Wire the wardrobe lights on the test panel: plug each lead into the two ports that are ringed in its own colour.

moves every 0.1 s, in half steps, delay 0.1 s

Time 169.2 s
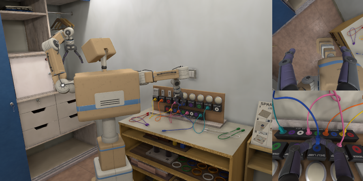C513 R596648710523593530421500561008t500488645i500512646e587566638 L376541676496599515595500532126t500575646i500426647e360507619

hold
hold
hold
hold
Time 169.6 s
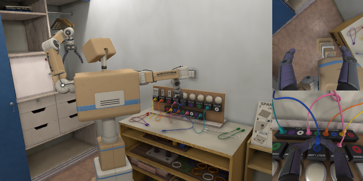C513 R596648710523593530421500561008t500488645i500512646e587566638 L376541676496599515595500531126t500575646i500426647e360507619

R507498506498500501500
R515498516
R513498516
R511496511
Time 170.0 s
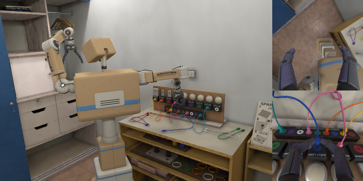C513 R598649712523593529421500561008t500488645i500512646e587567641 L376541676496599515595500531126t500575646i500426647e360507619

R507494508
R505494507
R504496505
R506498504
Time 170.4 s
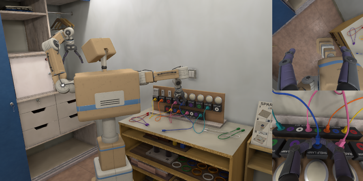C513 R600648714523593529421500561008t500488645i500512646e587567643 L376541676496599515595500531126t500575646i500426647e360507619

R504498505
R505498507t500514494i500479490
R505496507t500516492i500476488
R507496508t500519490i500472485
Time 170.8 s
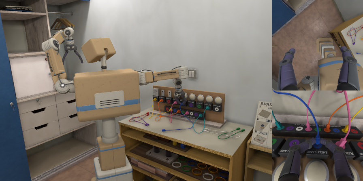C513 R601649715522593529421501561007t500488645i500512646e587567644 L376541676496599515595500532126t500575646i500426647e360507619

R509498512t500521489i500469482
R512498515t500523487i500466479
R511498513t500524486i500464477
hold
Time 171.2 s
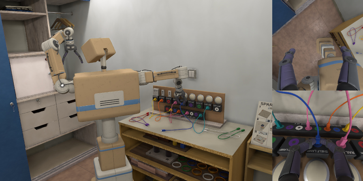C513 R602648716522593528421501561006t500489645i500512645e587567646 L376541676496599515595499531126t500575646i500426647e360507620

Rt500523487
hold
Rt500518491i500472485
R503498503t500506497i500489496
R500498500t500499500i500501500
R499498498t500497500i500503500
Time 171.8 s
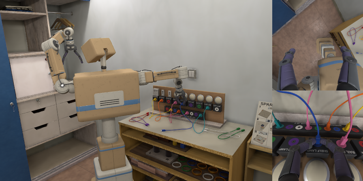C513 R601648716523593529421501561009t500488645i500513646e587567645 L376541676496599515595500532126t500575646i500426647e360507620

R499498496t500496500i500505500
R498498494t500494500i500506500
R494492490500498500500t500494501i500505501e501506491
R482474477501490502500
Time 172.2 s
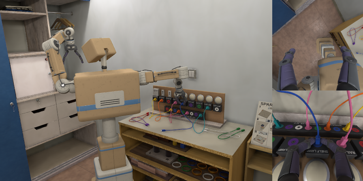C513 R601649716523593529421500561019t500483645i500518646e587567644 L376541676495599515595500532126t500575646i500426647e360507619

R472456462502478506500
R460454443498454507500
R450462434496432506500
R443482428491420506500
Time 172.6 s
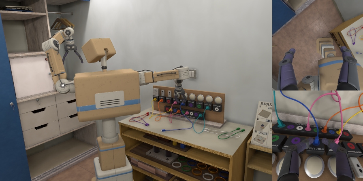C513 R595641707512594533408498540023t500480646i500520647e586564629 L376541676496599515595500531126t500575646i500426647e360507619

R441502427489416504500e490492452
R441518429490414506500e492496462
R443528428490412508500e493494477
R446536429490414508500e497496493
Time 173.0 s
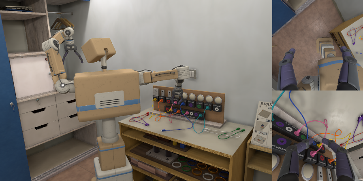C513 R582643692490596527402495480023t500480646i500520647e584563621 L376541676496599515595500532126t500575646i500426647e360507620

R445540432493416509500
R446544433498416512500
R447546433503414514500
R447548433509416516500
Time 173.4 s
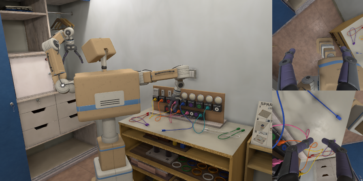C513 R570653677471595511434488426023t500480646i500520647e584562621 L376541676496599515595500531126t500575646i500426647e360507620

R447550433513418521500e505512513
R446554433518420523500e506522515
R448556435521424522500
R462554448519446516500
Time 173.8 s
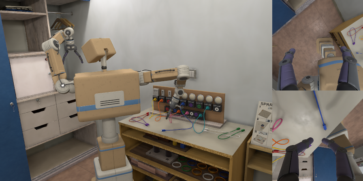C513 R558664663454589498489492401023t500480646i500520647e585565624 L376541676496599515595500531126t500575646i500426647e360508619

R479546468513470510500
R490532485506486504500
R496518495
R499510498
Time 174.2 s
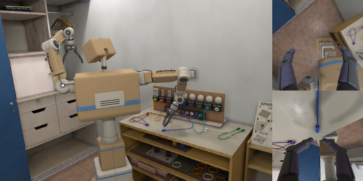C513 R554674657449586494510500401023t500480646i500520647e586569627 L376541676496599515595500531126t500575646i500426647e360508619

R499504498502500499500
hold
hold
R499518498
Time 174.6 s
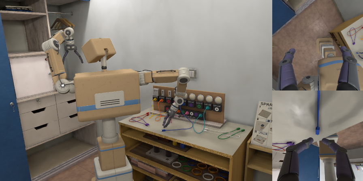C513 R554675657449586495510500401023t500480646i500520647e586569627 L376541676496599515595500531126t500575646i500426647e360508619

R498538501
R498540501
R499528498500500500500e501524513
R499516498
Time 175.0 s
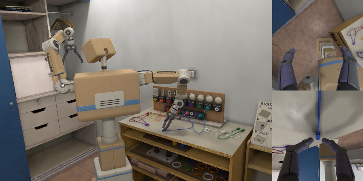C513 R554683657449586494510500401023t500480646i500520647e587574632 L376541676496599515595500531126t500575646i500426647e360507619

R499510498
hold
hold
Rt500504500i500495500
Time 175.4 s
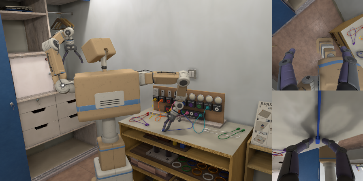C513 R554684658449586495510500401023t500480646i500520646e587575632 L376541676496599515595500532126t500575646i500426647e360507619

hold
Rt500504500
Rt500505500i500495500
Ri500495500
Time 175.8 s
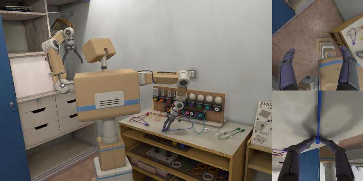C513 R554684658449586495510500401016t500483646i500515646e587575632 L376541676496599515595500532126t500575646i500426647e360507619

Rt500505500i500495500
Rt500505500i500495500
Rt500501500i500499500
Rt500511495i500484493
Rt500520489i500471483
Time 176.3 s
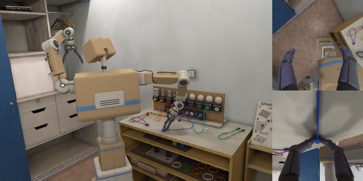C513 R554684658449586495510500401010t500486646i500512647e587575632 L376541676496599515595500531126t500575646i500426647e360507619

Rt500527484i500463475
Rt500525486
Rt500525486
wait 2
R499472498497506499500
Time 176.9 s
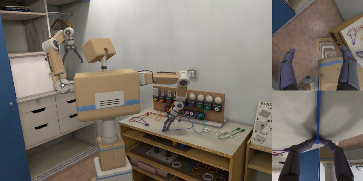C513 R554684658449586495510500401006t500488645i500511646e587575632 L376541676496599515595500531126t500575646i500426647e360507619

R499446503497516497500
R502426521493538494500t500522488i500467479
R508416542488560492500t500525486i500464476
R512422558488570492500e486480448
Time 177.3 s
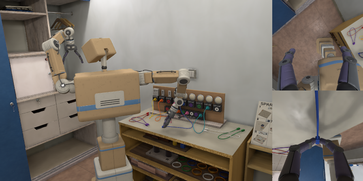C513 R555671663452588503484495401006t500488645i500511646e585568622 L376541676496599515595500532126t500575646i500426647e360507619

R515434569490574491500e488496459
R516444573493576492500
R517446575493576492500
R514448572495572493500
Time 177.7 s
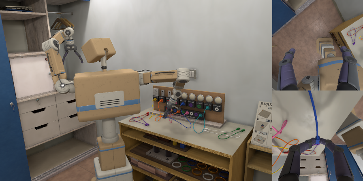C513 R558660677463591519440492420006t500488645i500511646e583567617 L376541676496599515595500532126t500575646i500426647e360507620

R514450572498572494500t500519491i500470483
R514450572502572495500t500513494i500478489e505508513
R514452568503568497500
R514454572506570498500t500516493i500475487
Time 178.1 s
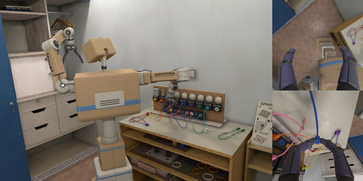C513 R563648695483592534406495467007t500487645i500511646e584567620 L376541676496599515595500531126t500575646i500426647e360508619

R513458570508568499500t500516493i500477488
R514462574513568499500t500513495i500481491
R514468574513566499500t500512495i500482492
R517480575513568499500t500513494i500481491
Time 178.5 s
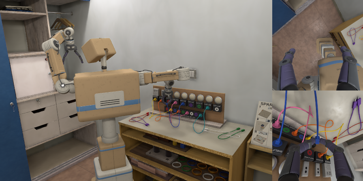C513 R566642710501590543401496510007t500487646i500511646e586566634 L376541676496599515595500531126t500575646i500426647e360507619

R516498573514566499500t500516492i500477488
R514536568512554497500t500519491i500473485
R511574554507536495500t500521489i500470482
R517600521502524493500t500523488i500466479
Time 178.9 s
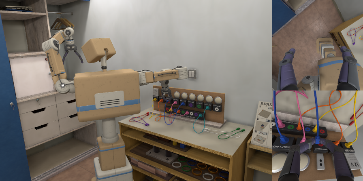C513 R570646726521586546413494550007t500488645i500511646e585570654 L376541676496599515595500531126t500575646i500426647e360507619

R526608490497516493500t500525486i500463476
R533582470498512494500
R532548468499508496500t500525486
R525526475
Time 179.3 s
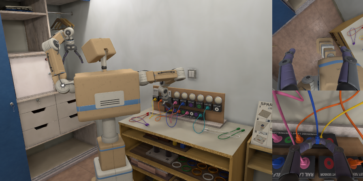C513 R576665725530586542420499560006t500488645i500511646e584572659 L376541676496599515595500531126t500575646i500426647e360507619

R516514487499502498500t500520490i500470483
R508506493t500514493i500478489
R502502495t500511495i500482492
R502500495
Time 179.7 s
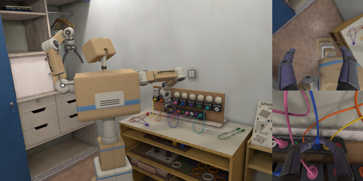C513 R579669722531586541421500561007t500487645i500511646e584572659 L376541676496599515595500532126t500575646i500426647e360507619

hold
hold
hold
R507496506500502500500
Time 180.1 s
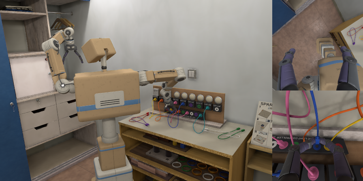C513 R579669722531586541421500561007t500487645i500511646e584572659 L376541676496599515595500531126t500575646i500426647e360507619

R512494515
R512496515
R510496509
R507496508
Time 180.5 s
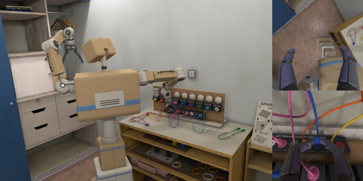C513 R582669725532586540421500562007t500487645i500511646e584573660 L376541676496599515595500531126t500575646i500426647e360507619

R507496508
R505496507
R504496505
R505496507t500513494i500480490
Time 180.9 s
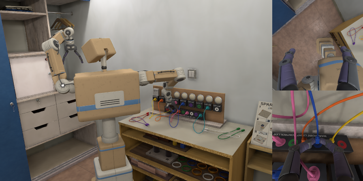C513 R583668727532586540421500562007t500487645i500511646e584573661 L376541676496599515595500531126t500575646i500426647e360507619

R507498506t500516493i500476488
R507498506t500519491i500473485
R509498507t500521489i500470482
R511498513t500523487i500466479
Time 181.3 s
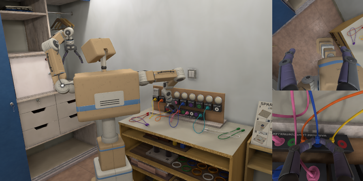C513 R583668727531586540421500561007t500488645i500511646e584573661 L376541676496599515595499531126t500575646i500426647e360507619

R515498516t500525486i500464477
hold
hold
hold
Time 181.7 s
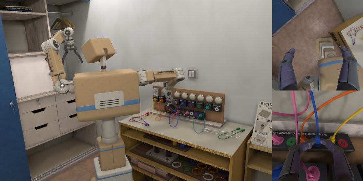C513 R584669728531586540421500561006t500488645i500511646e584574662 L375541676496599515595499531126t500575646i500426647e360508620

R511500511
R513500512
hold
hold
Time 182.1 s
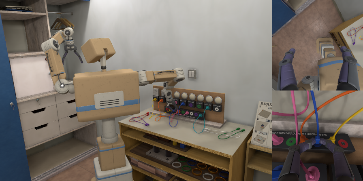C513 R584669729531586540421500561006t500488645i500511646e583574662 L375541675496599515595499531126t500575646i500426647e360508620

hold
R507500506t500522488i500467480
R502498499t500510495i500482491
R501500497t500496500i500502499
R501500497t500492501i500509501
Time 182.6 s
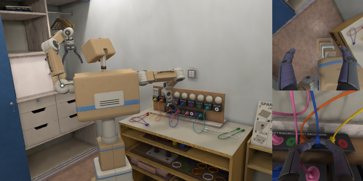C513 R584669729532586540421500562008t500487645i500511645e584573662 L376541676496599515595500532126t500575646i500426647e360507620

R500498494t500491501i500510501
R494494491t500492502i500509502
R481478484501494504500t500495501i500508501
R464460480502490506500t500497501i500507501e510490466
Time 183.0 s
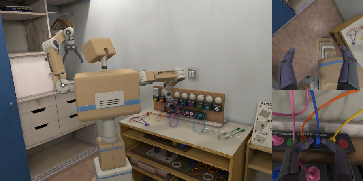C513 R583667727530586541420499560027t500477646i500521647e584572660 L376541676496599515595500531126t500575646i500426647e360507619

R444442490506486509500t500500501i500502500
R432432503506482510500t500501500i500498500
R447428508501462504500t500502500
R472430505497442497500t500502499i500497500
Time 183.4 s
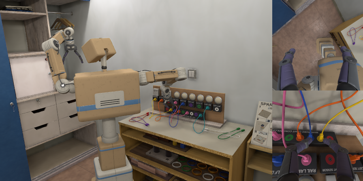C513 R572656727520586547414493550029t500477647i500522647e586570652 L376541676496599515595500532126t500575646i500426647e360507619

R489436500498432494500t500502499
R492442497500428496500
R486450493503424497500
R477460490504426499500e501494465
